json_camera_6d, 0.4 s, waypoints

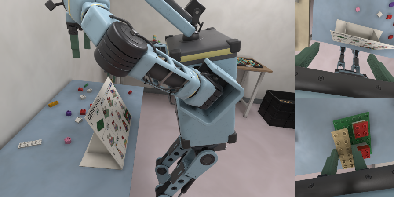R -288 -142 1482, -10 88 47, -100 -9 -5, 31. L -229 -171 652, -9 88 47, 1 -47 88, 110. Base. Camera 681, 9 -88 -47
{"right": {"position": [-0.288, -0.142, 1.482], "rotation": [0.004, 0.472, -0.882, -0.995, -0.085, -0.051], "gripper": 0.031}, "left": {"position": [-0.229, -0.171, 0.652], "rotation": [-0.996, -0.088, -0.032, 0.013, -0.474, 0.881], "gripper": 0.110}, "base": [0.000, 0.000, 0.000]}

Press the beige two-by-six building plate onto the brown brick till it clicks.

{"right": {"position": [-0.287, -0.126, 1.492], "rotation": [0.004, 0.472, -0.882, -0.995, -0.085, -0.051], "gripper": 0.000}, "left": {"position": [-0.229, -0.171, 0.652], "rotation": [-0.996, -0.088, -0.032, 0.013, -0.474, 0.881], "gripper": 0.110}, "base": [0.000, 0.000, 0.000]}
